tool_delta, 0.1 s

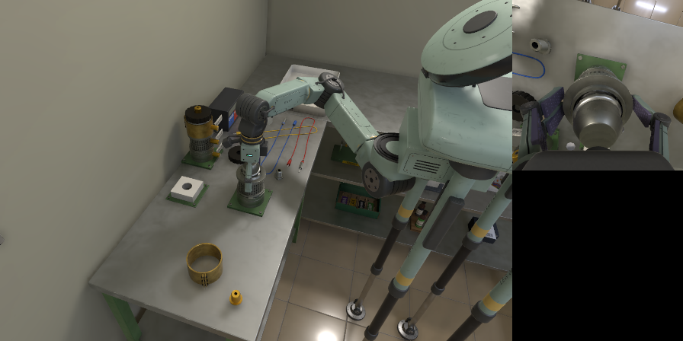R 2 718 781, 0 100 0, -13 0 -99, 103. Base. Camera 822, 2 66 75, 100 -3 0

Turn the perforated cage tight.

R501499500500500440500 B500500500
